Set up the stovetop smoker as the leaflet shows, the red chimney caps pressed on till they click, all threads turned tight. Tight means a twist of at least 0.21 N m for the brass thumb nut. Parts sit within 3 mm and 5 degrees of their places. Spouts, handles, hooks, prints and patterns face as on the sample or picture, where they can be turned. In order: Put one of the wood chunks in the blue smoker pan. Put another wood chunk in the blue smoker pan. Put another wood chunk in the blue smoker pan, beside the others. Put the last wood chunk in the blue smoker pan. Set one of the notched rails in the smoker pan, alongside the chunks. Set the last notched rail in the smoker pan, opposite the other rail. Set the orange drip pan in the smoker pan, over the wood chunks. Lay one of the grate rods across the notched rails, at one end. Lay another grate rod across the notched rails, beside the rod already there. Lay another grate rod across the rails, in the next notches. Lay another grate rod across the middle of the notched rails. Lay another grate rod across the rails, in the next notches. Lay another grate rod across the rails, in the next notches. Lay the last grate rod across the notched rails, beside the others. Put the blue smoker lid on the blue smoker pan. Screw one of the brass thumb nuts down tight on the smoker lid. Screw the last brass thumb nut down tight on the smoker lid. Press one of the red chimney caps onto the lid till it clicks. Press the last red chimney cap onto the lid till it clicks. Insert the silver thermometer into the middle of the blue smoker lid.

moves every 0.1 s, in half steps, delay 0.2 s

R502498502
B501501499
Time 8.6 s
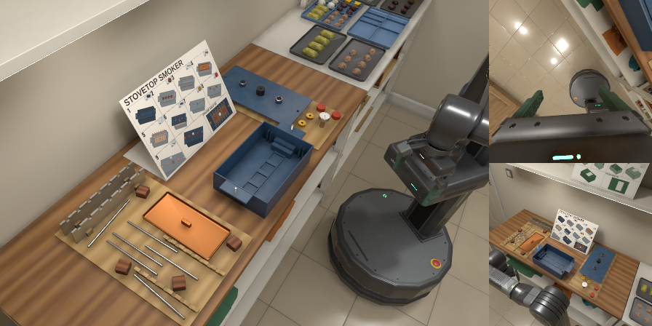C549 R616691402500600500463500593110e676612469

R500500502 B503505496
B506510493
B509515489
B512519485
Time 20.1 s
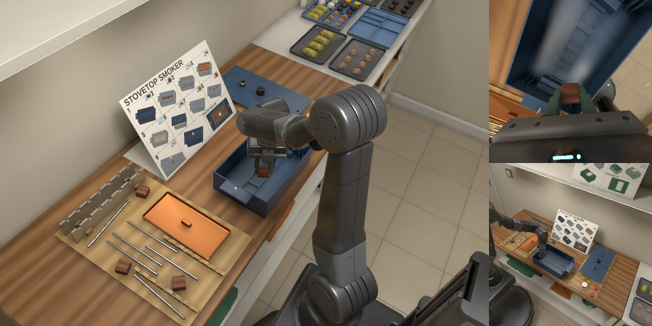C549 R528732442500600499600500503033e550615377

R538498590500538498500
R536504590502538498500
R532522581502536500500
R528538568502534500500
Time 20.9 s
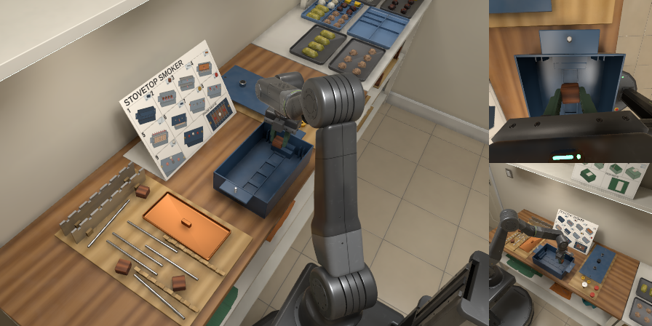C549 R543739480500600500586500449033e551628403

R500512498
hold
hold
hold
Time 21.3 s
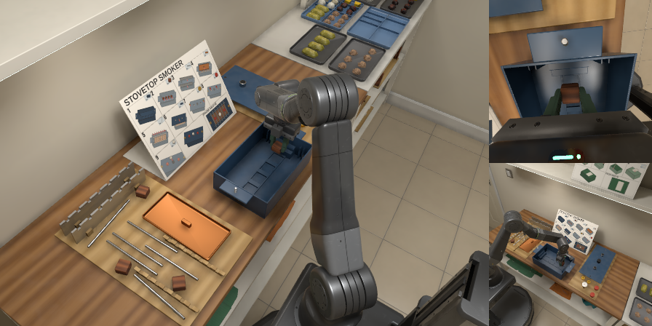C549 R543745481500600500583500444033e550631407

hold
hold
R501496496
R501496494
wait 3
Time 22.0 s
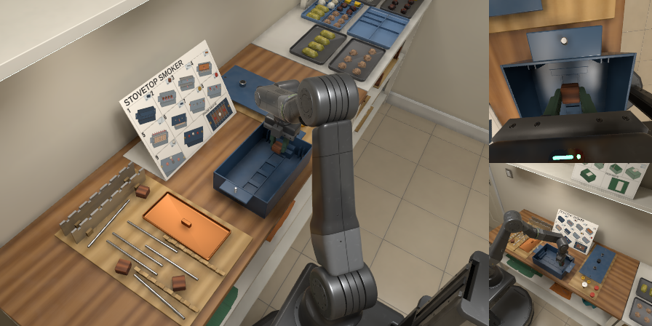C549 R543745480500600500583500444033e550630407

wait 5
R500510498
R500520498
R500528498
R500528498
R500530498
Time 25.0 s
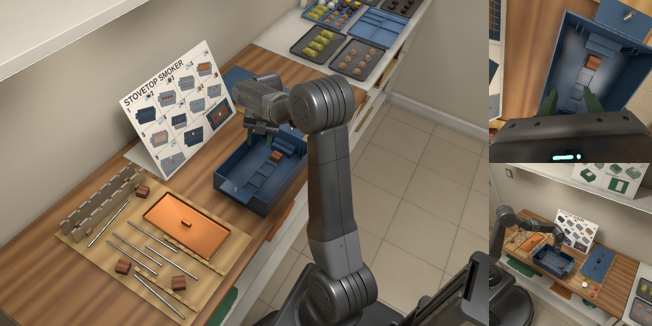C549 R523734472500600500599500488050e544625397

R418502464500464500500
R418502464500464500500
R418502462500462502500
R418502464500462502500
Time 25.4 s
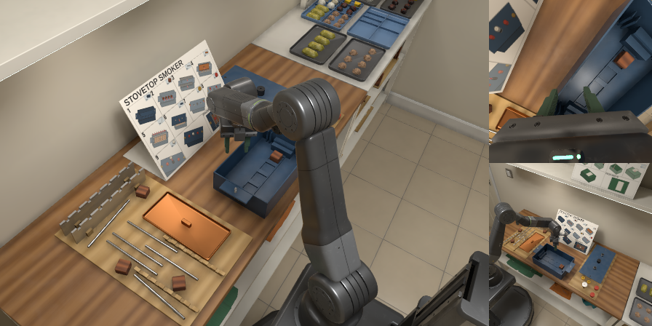C549 R505735465500600500599500516050e536626393

R418502464500462500500
R418504464500462500500
R420504464500462500500
R420502464500462502500
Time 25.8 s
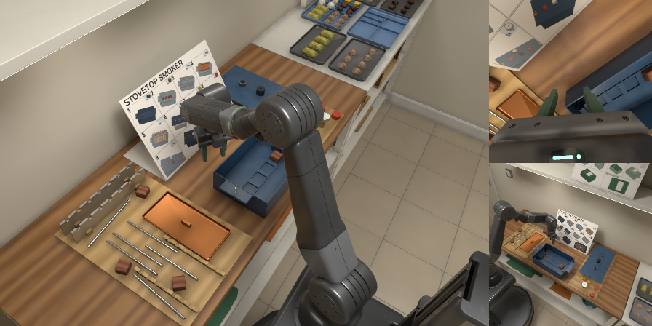C549 R487736457500600500590500544050e528628390

R418502464500462502500
R418502464500464500500
R418504464500464500500
R418504464500462502500
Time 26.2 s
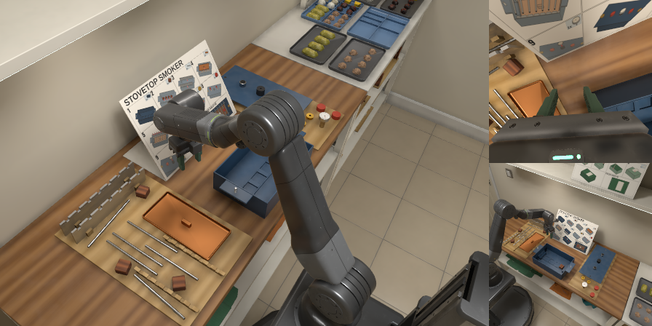C549 R469737450500600500574500567050e520631387

R420502464500462502500
R420502464500462500500
R420508464500462500500
R424514465500464500500
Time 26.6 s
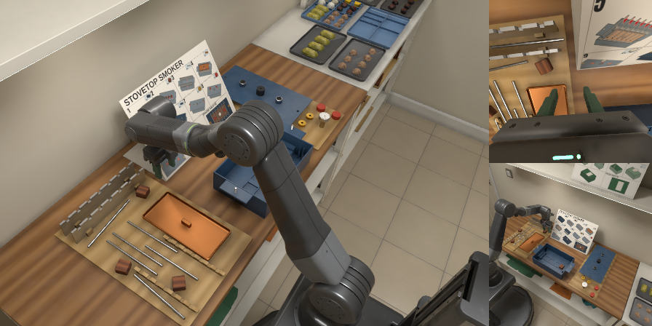C549 R451738442500600500552500585050e511635384

R442522473500472502500
R463530484500480502500
R483528492500488502500
R497522497
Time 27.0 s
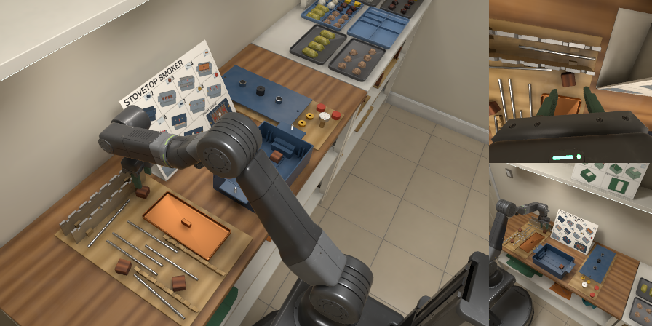C549 R437741436501600500532500595050e501642382

R502512500
R502504500
hold
hold
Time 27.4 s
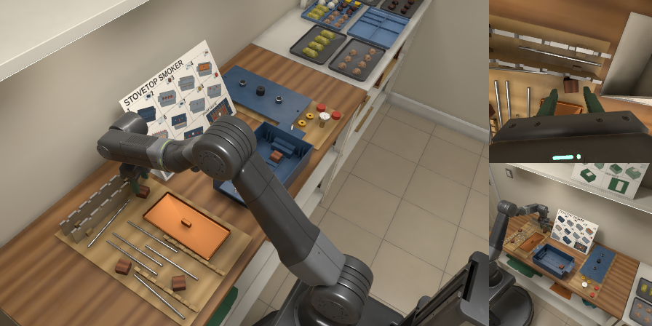C549 R435746435500600500527500596050e499645383

hold
hold
R504498501
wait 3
R500514500
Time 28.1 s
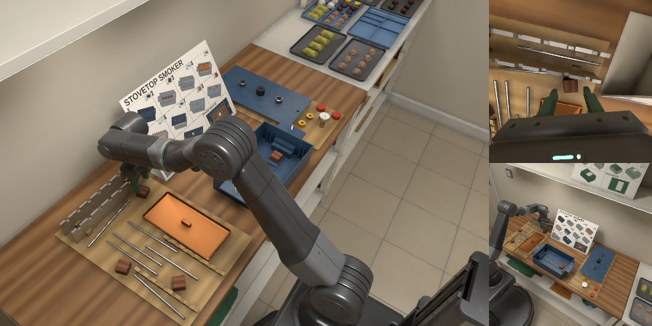C549 R435746435500600500527500596050e499645383

R502528500
R502536500
R502534500
R502530498
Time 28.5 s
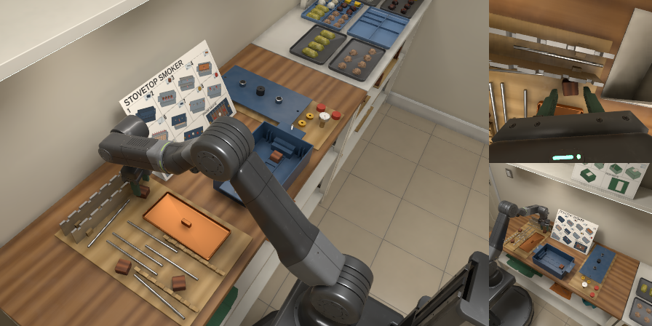C549 R435750436500600500527500596050e498646383

R502522498
hold
hold
R500498500500500500460
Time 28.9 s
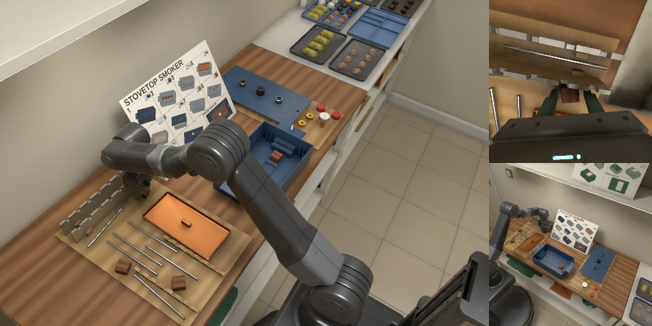C549 R435756436500600500527500596050e496649385

R500498500500500500460
R500498498500500500460
R502498498
R502500498500500500467
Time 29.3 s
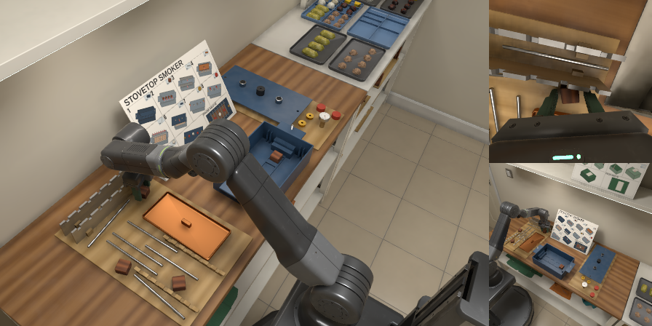C549 R435756436500600500527500596042e496649385

hold
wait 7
R502482500
R502462500502504500500
R508440502502516500500
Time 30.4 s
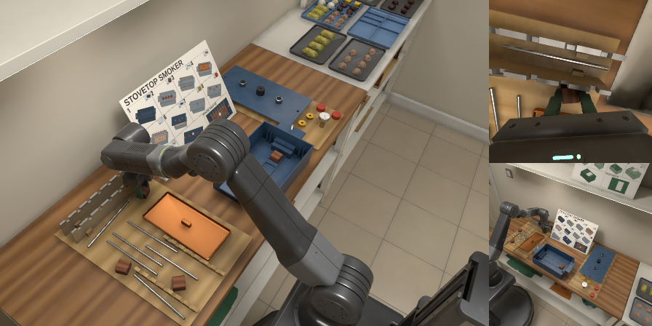C549 R435756436500600499527501596033e496649385

R516430501500528500500
R531428509498534500500
R546436514500536500500
R561452520500538500500
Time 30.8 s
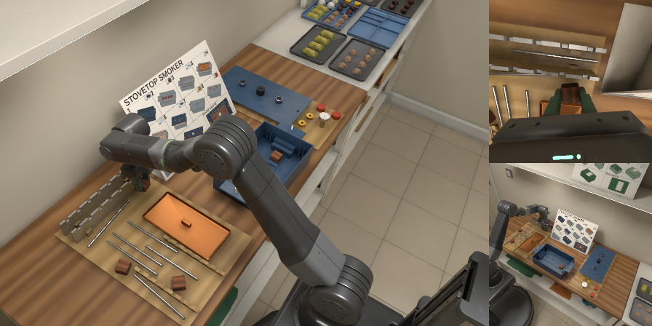C549 R437745436500600500538500593033e500643383

R573468524500538500500
R578482525500536498500
R578490525500536498500
R578494525500536500500
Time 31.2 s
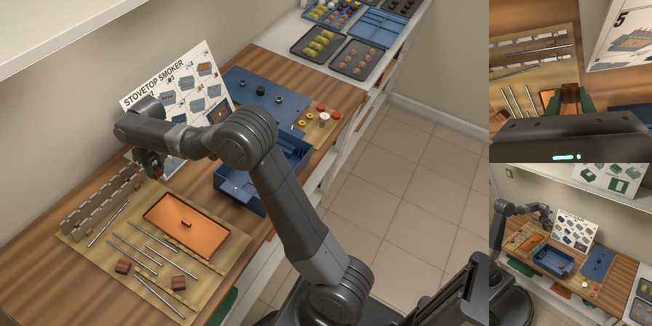C549 R449735440500600500562500579033e509635383

R580496526500536500500
R580494526500536500500
R580494526500538500500
R581494524500538500500
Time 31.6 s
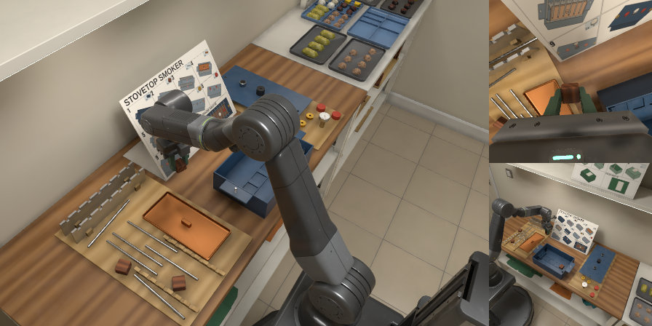C549 R464734445500600500579500562033e519630384

R581494524500536498500
R580494526500536498500
R580494526500536500500
R580494526500536500500
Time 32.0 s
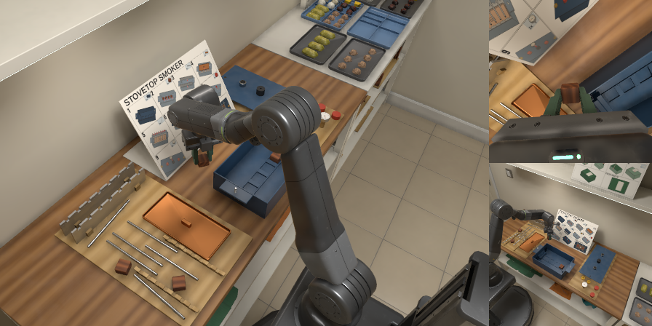C549 R481733451500600500593501537033e527626386

R579494523500536500500
R578494525500536498500
R581494524500538498500
R581496524500538500500
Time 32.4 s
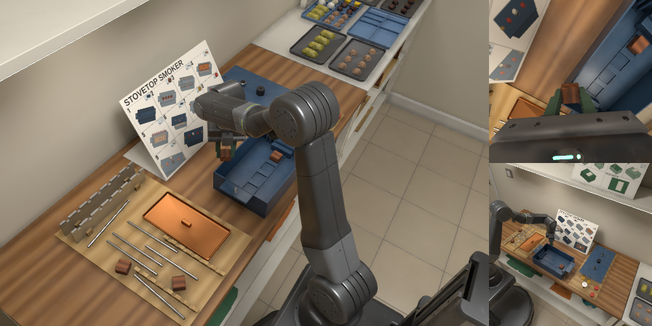C549 R498732457500600499599500511033e536623387

R578496525502536500500
R578498525500536498500
R577506523500536498500
R571524520500536500500
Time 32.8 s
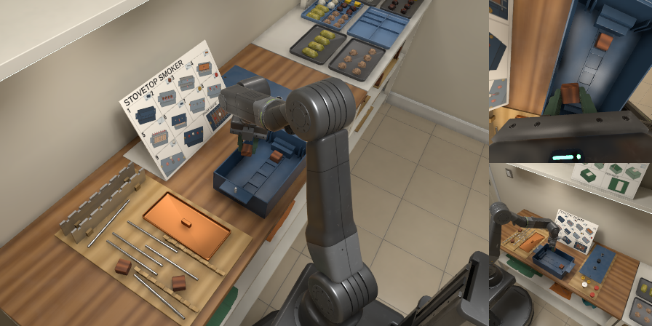C549 R518731463499600500598501480033e543622390

R562538518500536500500
R540548513500532500500
R520548504502524498500
R506538499502512498500
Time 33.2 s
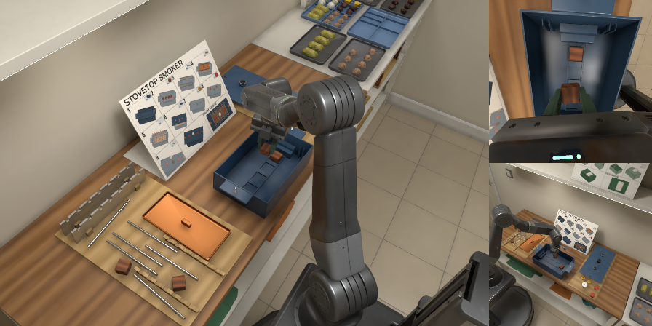C549 R533736468499600499589500454033e548623395

R501524496500504500500
R500510498
R500502498
hold
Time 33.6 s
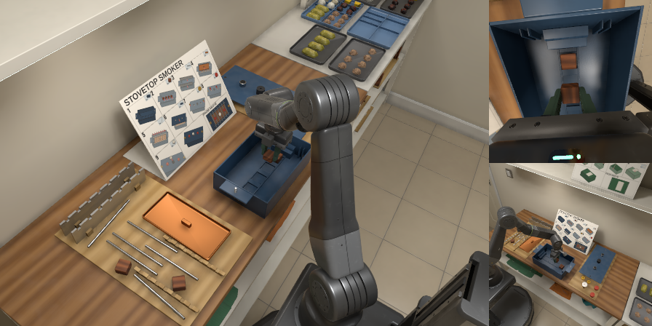C549 R535744469500600500583500444033e547626399

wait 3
R501498496
R499498494
hold
hold
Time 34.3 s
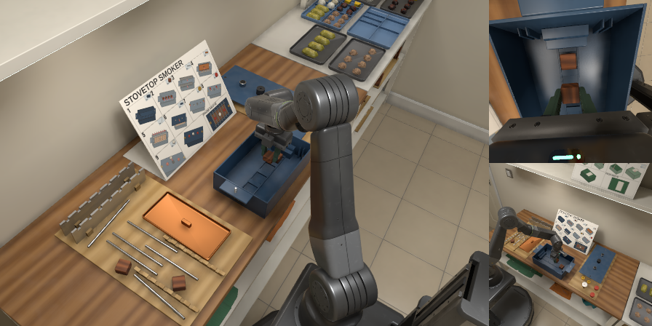C549 R535745469500600499583500444033e547626399

hold
R500508498
R500520498
R500528498
R500530498502500500500
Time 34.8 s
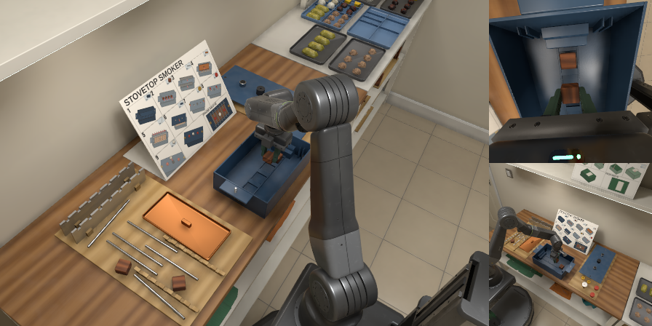C549 R535746469500600499583500444033e547626400

R500530498
R500530498
R500526498
R500518498500500500511
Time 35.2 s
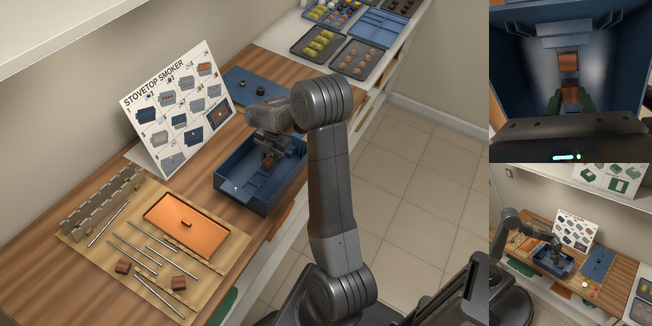C549 R535752469500600500583500444033e545629403

hold
hold
R501498496
hold
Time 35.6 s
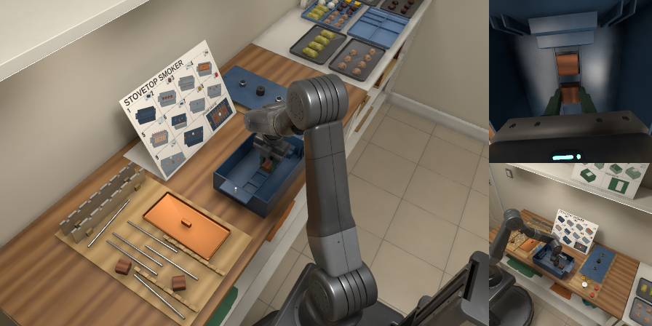C549 R535757469500600500583500444033e544631406

hold
R500498498
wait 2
R500482498
R500462498500498500506
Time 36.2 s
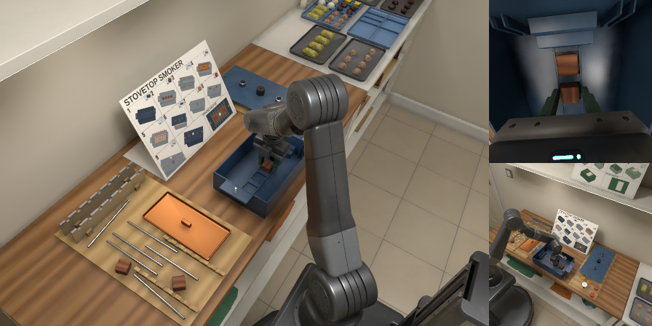C549 R535757469500600500583500444044e544631405

R497438495500490500500
R492422490500480500500
R479418475500470500500
R462426459500466500500
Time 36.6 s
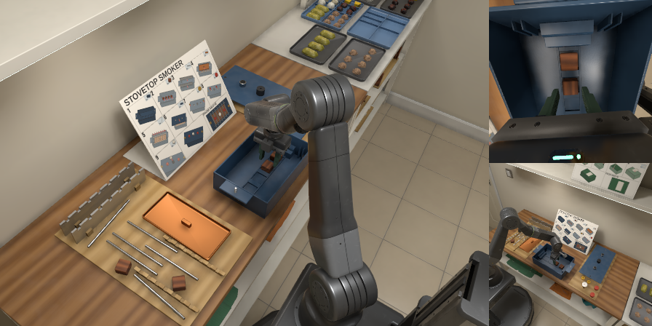C549 R535747468500600500586500448048e546628401

R443450444500464500500
R433474434500462500500
R429492429500462500500
R427498429500464500500
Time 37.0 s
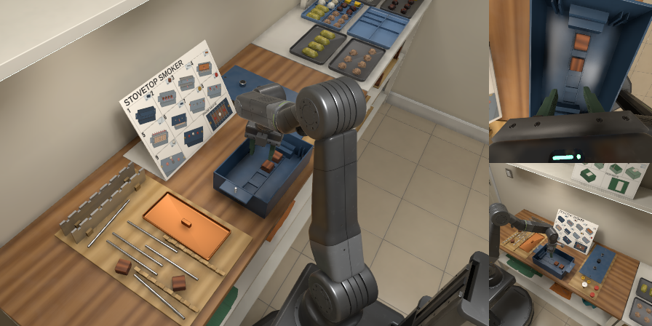C549 R525734459500600500596500472050e546621389

R427502429500464500500
R427502429500464500500
R427502429500464502500
R429502429498464502500
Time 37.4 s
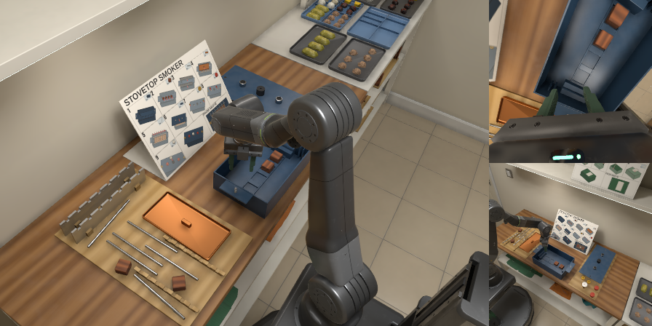C549 R509734444500600500600500500050e542618380

R429502429500462502500
R427502429500462500500
R428502427500464500500
R429502429498464502500
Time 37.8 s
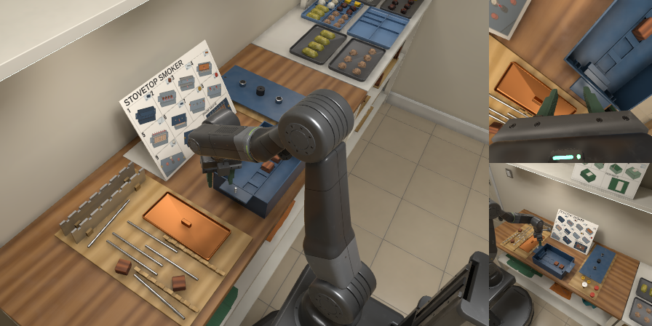C549 R494735429500600500596500527050e537617373

R429502429498464502500
R429502431500464500500
R427502429500464500500
R427502429500462502500
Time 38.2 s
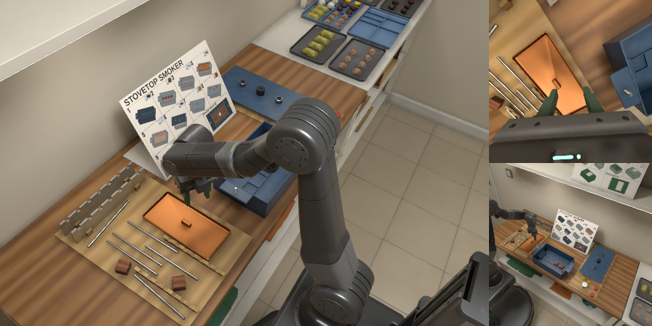C549 R478736414500600500585500552050e531618367

R429502429500462502500
R429500431500464502500
R429502431498464500500
R429502429498464500500
